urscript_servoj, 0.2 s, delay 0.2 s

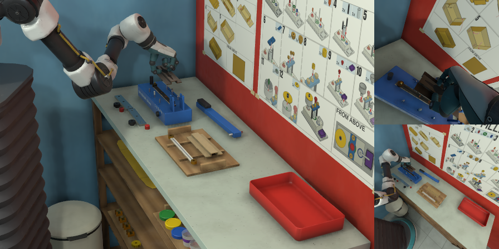R joints 22 23 84 -11 -84 55, 510 -480 132, 2 -4 -100, 49 -87 5, 10, tips 18 29 107, 18 64 108, 6 45 63, -10 43 56, -22 42 51. Torso joints 431. Base. Camera -1475 -768 859, 90 9 -42, 10 -99 0
servoj([0.3919, 0.3995, 1.4582, -0.1927, -1.4604, 0.9615])
rq_move(228)
set_thumb([0.018, 0.029, 0.107])
set_index([0.018, 0.064, 0.108])
set_middle([0.006, 0.045, 0.063])
set_ring([-0.010, 0.043, 0.056])
set_little([-0.022, 0.042, 0.051])
set_torso([0.431])
set_base([0.000, 0.000, 0.0000])

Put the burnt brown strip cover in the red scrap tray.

servoj([0.1799, 0.6877, 1.5921, 0.0866, -1.4179, 1.0608])
rq_move(255)
set_thumb([0.017, 0.032, 0.105])
set_index([0.018, 0.059, 0.106])
set_little([-0.021, 0.041, 0.051])
set_base([0.000, 0.000, 0.0004])
